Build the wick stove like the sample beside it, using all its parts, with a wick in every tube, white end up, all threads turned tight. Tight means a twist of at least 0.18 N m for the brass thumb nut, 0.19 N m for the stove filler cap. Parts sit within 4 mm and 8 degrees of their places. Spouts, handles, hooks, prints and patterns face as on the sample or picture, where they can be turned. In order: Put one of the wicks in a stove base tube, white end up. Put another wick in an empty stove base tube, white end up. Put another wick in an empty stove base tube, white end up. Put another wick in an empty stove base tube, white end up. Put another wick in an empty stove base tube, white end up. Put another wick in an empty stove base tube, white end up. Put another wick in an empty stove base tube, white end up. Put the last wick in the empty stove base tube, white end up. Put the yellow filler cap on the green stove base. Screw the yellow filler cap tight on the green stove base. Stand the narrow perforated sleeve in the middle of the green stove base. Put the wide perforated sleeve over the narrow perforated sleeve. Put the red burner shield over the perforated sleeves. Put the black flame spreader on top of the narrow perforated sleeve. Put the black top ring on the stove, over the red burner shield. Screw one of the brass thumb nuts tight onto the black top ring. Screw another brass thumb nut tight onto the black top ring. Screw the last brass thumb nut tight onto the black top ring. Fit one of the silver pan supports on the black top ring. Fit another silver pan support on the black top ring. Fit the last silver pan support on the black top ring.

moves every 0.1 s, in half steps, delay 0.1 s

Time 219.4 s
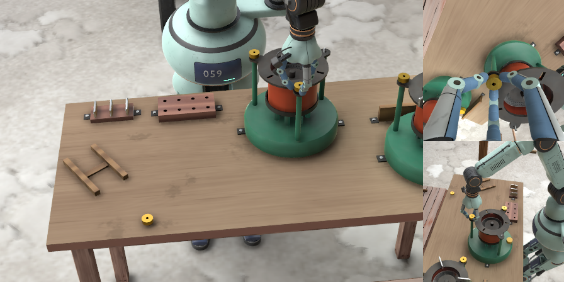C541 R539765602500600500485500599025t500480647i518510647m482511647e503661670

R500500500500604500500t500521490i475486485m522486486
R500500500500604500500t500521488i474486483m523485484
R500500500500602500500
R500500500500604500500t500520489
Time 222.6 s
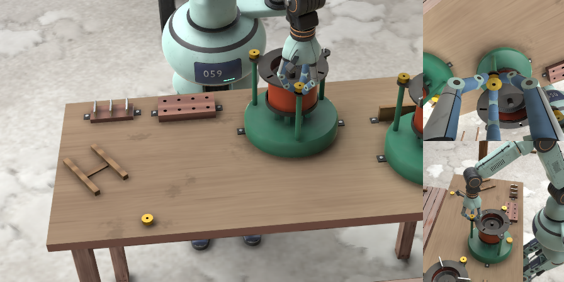C541 R539766602500600500440500580021t500482646i517510646m483509645e503661670

R498498499500496500500t500501500i499500500m501500500
R498498499500492500500t500498500i502501500m498501500
R500498500500484500500t500496500i503502500m497501500
R500500500500450500500t500493500i506503500m495503500
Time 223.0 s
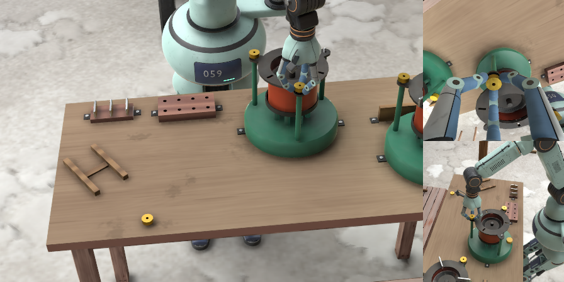C541 R539766602500600500436500577026t500480646i518511646m481511646e503661670

R500500500500414500500t500493500m494504500
R500500500500400500500m497502500
R500500500500396500500
R500500500500396500500
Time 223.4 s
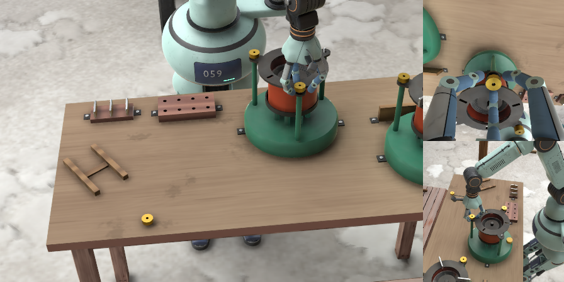C541 R539765601500600500403500525039t500473646i523514646m476514646e503661670

R500500500502396501500
R499500502502396501500
R500500500501396498500
R500500500501396498500
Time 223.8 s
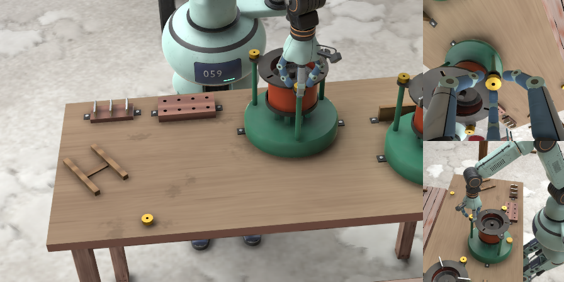C541 R539765602500600500414500449039t500472646i524514646m476514646e504661670

R500500500500394500500
R500500500500396500500
R500500500500396500500
R500500500502396501500
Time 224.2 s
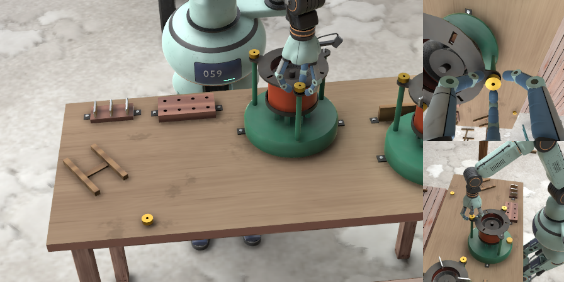C541 R539765602500600500476500403039t500472646i524514646m476514646e503661670

R500500500502396501500
R500500500501396498500
R500500500501396498500
R500500500500396500500
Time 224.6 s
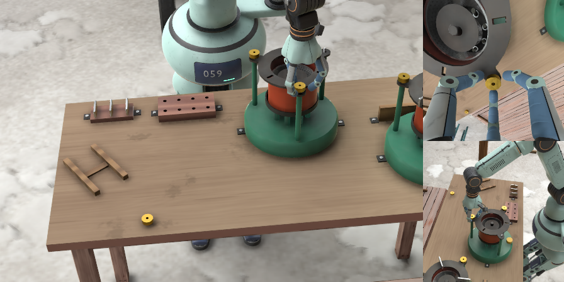C541 R539765602500600500552500415039t500472646i524514646m476514646e503661670

R500500500500396500500
R500500500500398500500
R500500500500396500500
R500500500500396500500
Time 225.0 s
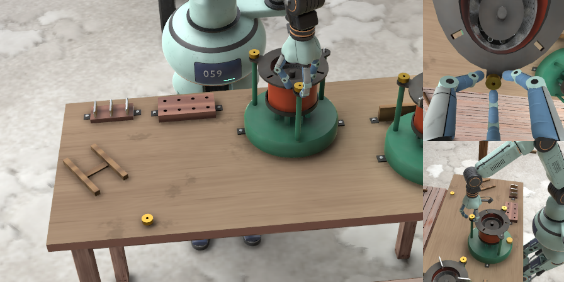C541 R539766602500600500597500477039t500472646i524514646m476514646e503661670

R500500500500398500500
R500500500500398500500
R500500500502396501500
R500500500500396500500
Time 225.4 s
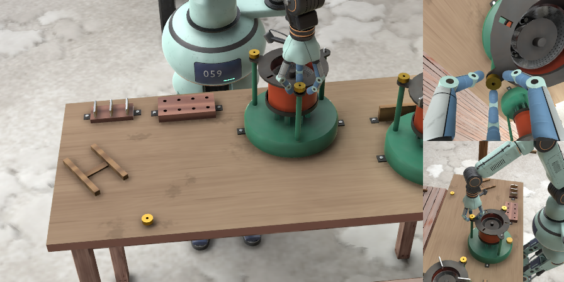C541 R539765602500600500585500552039t500472646i524514646m476514646e503661670

R500500500500396500500
R500500500500396500500
R500500500500396500500
R500500500500396500500
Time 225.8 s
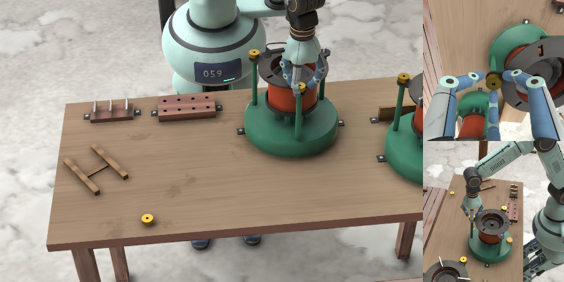C541 R539766602500600500523500597039t500472646i524514646m476514646e503661670

R500500500500402500500
R500500500500438500500
hold
hold
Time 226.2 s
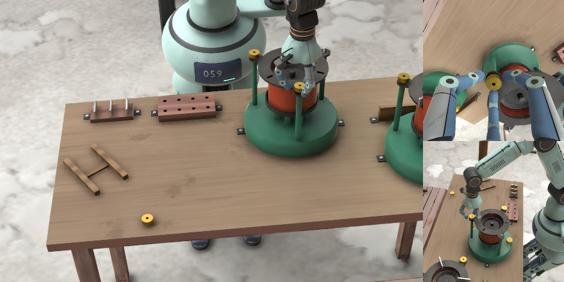C541 R539766602500600500467500594039t500472646i524514646m476514646e503661670

hold
Rt500504500i496498500m503498500
R500500500500502500500
R500500500500504500500t500504500i496498500m503498500
R500500500500504500500t500504500i496497500m504498500
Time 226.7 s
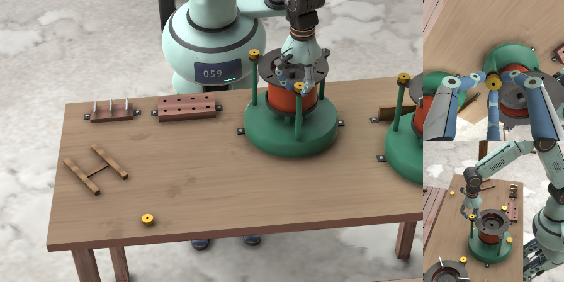C541 R539766602500600500468500595033t500476646i521512646m479512646e503661670

R500500500500504500500t500504500i496497500
R500500500500512500500t500504500i496497500m504498500
R500500500500546500500t500504500i500501500m504498500
R500500500500584500500t500499500i500501499m501499500
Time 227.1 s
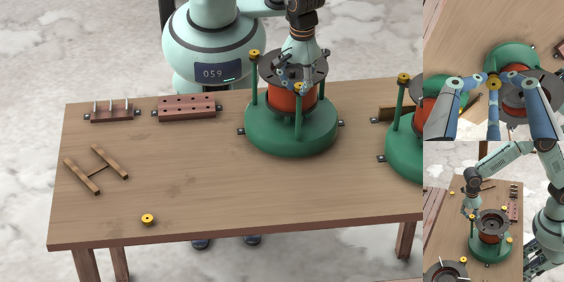C541 R539765602500600500477500597025t500480647i518510647m482511646e503661670

R500500500500600500500t500507497i488494495m509494496
R500500500500604500500t500515493i478488488m518488489
R500500500500606500500t500521489i472484482m525484483
R501500498500604500500i474485483
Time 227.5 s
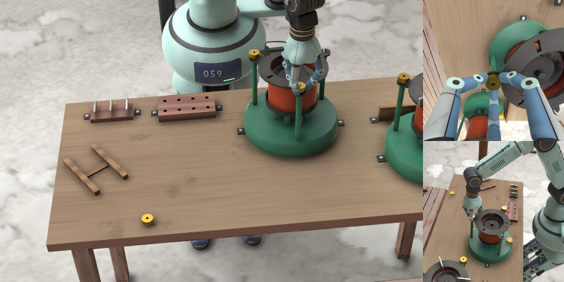C541 R539766602500600500550500587022t500481646i516509646m484510646e503661670

R501498498499604502500m523484484
R501498498499604502500
R500498500498604499500m522484484
R498498499498604499500
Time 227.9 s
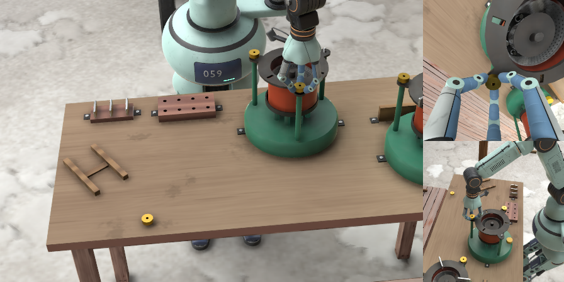C541 R539766602500600500597500525021t500481646i516509646m485510646e504661670

R498498499500604500500
R500498500500604500500
R500498500500602500500
R500498500500604500500
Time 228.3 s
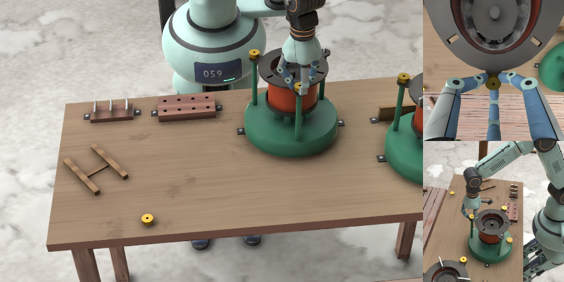C541 R539766602500600500586500449021t500481646i516509646m485510646e503661670

R500498500500604500500
R500498500500606500500m521483484
R500498500499604502500
R500498500499602502500
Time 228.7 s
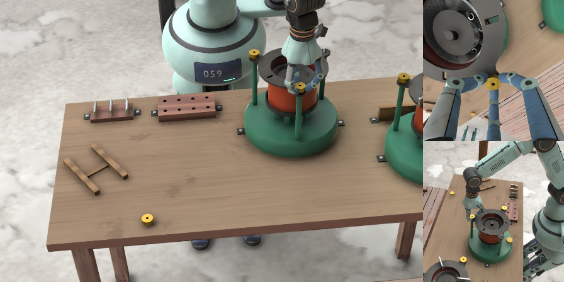C541 R539766602500600500524500403021t500481646i516509646m485510646e503661669

R500498500498604499500
R500498500498604499500
R499498502500604500500
R500498500500602500500
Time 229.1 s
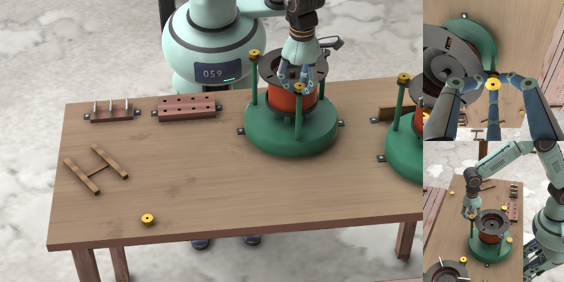C541 R539766601500600500449500414021t500481646i515509646m484510646e503661670

R500498500500606500500
R502498501499604502500i476485484
R502498501499604502500
R502498501500604500500
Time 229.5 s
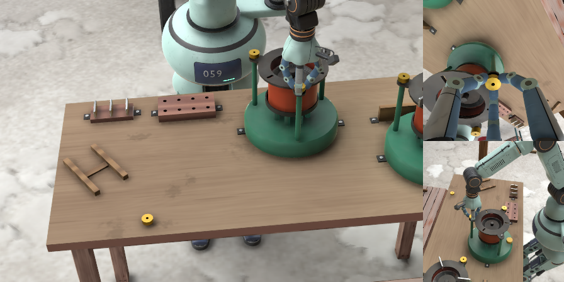C541 R539766601500600500403500476021t500481646i515509646m484510646e504661670

R502498501500606500500
R502498501500604500500
R502498501500602500500
R503498500499598502500
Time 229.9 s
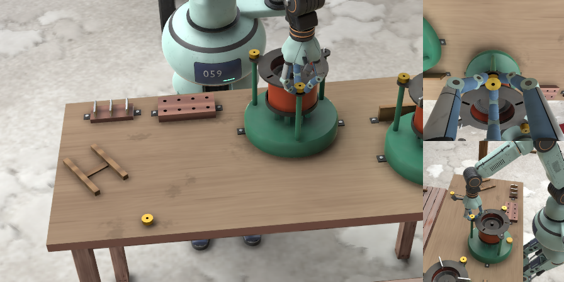C541 R539766602500600500415500552021t500481646i516509646m484510646e503661670

R503498500499562502500
Ri477484484m522483483
hold
hold
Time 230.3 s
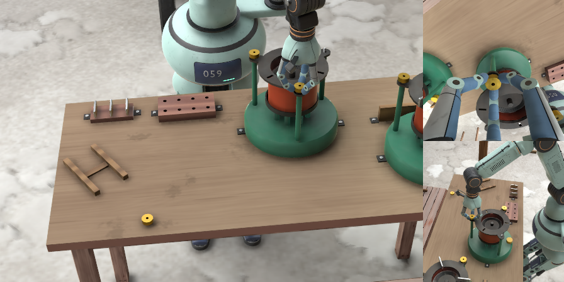C541 R539766602500600500440500580021t500481646i516509646m484510646e504661670

Rt500510495i487492493m512491493
R501496498500496500500t500501500i499500500m500500501
R501498498500492500500t500498500i502501500m498501500
R501498498500482500500t500496500i503502500m497502500
R500500500501450498500t500493499i506503499m495503499
R500500500501416498500t500494500i507503499m494502499
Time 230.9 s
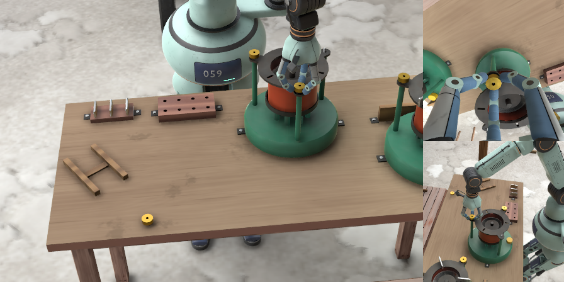C541 R539765601500600500434500575027t500479646i518511647m482512646e504661670

R500500500500398500500i505502500m496502500
R500500500500396500500i502501501
R500500500500398500500m499500501
R500500500500396500500
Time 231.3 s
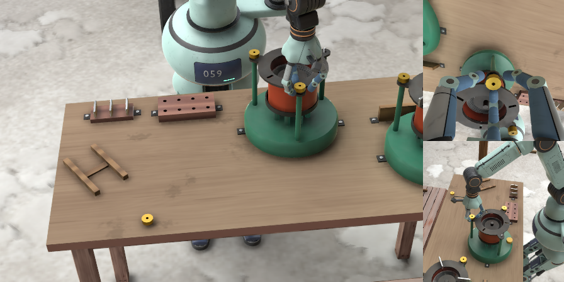C541 R539765601500600500401500515039t500473646i524514646m477514646e503661670

R500500500501396498500
R500500500501396498500
R500500500500396500500
R500500500500396500500
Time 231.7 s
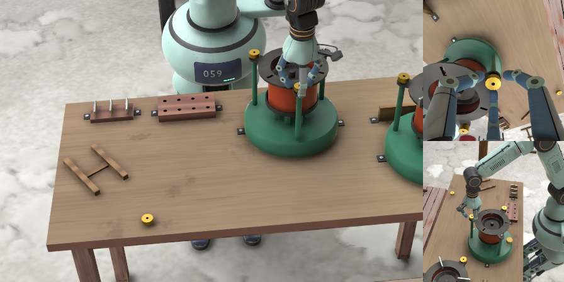C541 R539765601500600500419500441039t500473646i524514647m476514647e503661670

R500500500502396501500
R500500500502398501500
R500500500500396500500
R500500500500398500500
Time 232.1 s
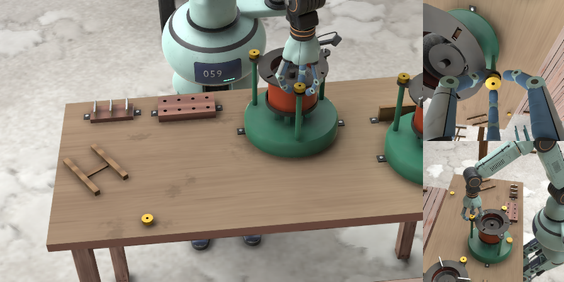C541 R539765601500600500485500401039t500473646i524514647m476514647e504661670

R500500500500396500500
R500500500501398498500
R500500500503396500500
R500500500502396501500
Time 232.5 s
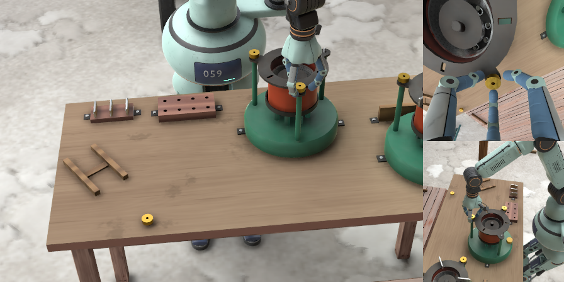C541 R539765601500600500559500419039t500473646i524514647m476514647e503661670

R500500500500398500500
R500500500500396500500
R500500500500396500500
R500500500500396500500
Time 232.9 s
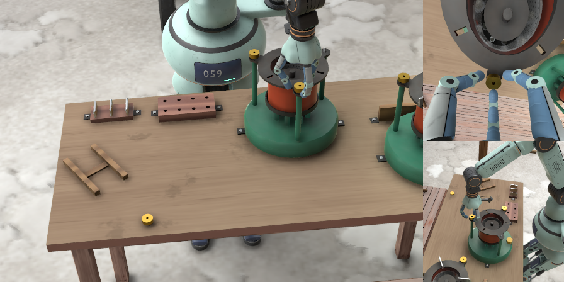C541 R539765602500600500599500484039t500473646i524514647m476514647e503661670

R500500500500398500500
R500500500500396500500
R500500500500398500500
R500500500500396500500
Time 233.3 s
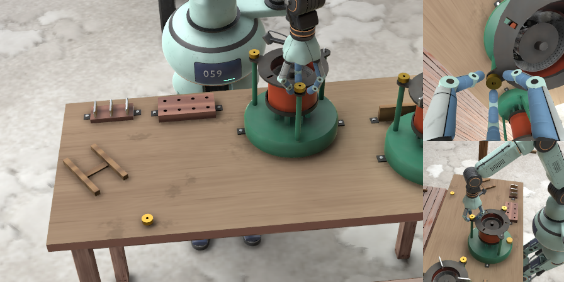C541 R539765601500600500581500559039t500473646i524514647m476514647e503661670

R500500500502396501500
R500500500502396501500
R500500500501396498500
R500500500501402498500
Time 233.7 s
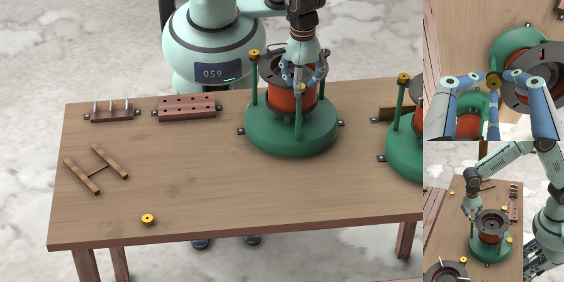C541 R539766601500600500515500599039t500473646i524514647m476514647e504661670

R500500500500442500500
R500500500500480500500
hold
hold
